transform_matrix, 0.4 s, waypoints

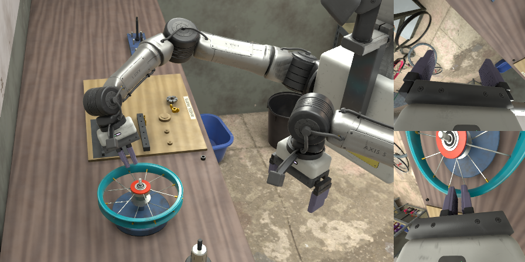R 604 -312 969, -15 41 -90, 90 -32 -30, 11. L 500 136 1140, 0 0 -100, 0 -100 0, 94. Base. Camera 1157 561 1830, -54 -60 -60, -77 64 5
right matrix: 0.416 0.896 -0.155 0.604 0.852 -0.324 0.411 -0.312 0.318 -0.303 -0.898 0.969; gripper: 0.011
left matrix: 1.000 0.000 0.000 0.500 0.000 -1.000 0.000 0.136 0.000 0.000 -1.000 1.140; gripper: 0.094
base: 0.000 0.000 0.000

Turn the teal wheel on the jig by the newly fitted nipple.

right matrix: 0.261 0.950 -0.168 0.613 0.963 -0.269 -0.025 -0.289 -0.069 -0.156 -0.985 0.954
left matrix: 1.000 0.000 0.000 0.500 0.000 -1.000 -0.001 0.136 0.000 0.001 -1.000 1.140
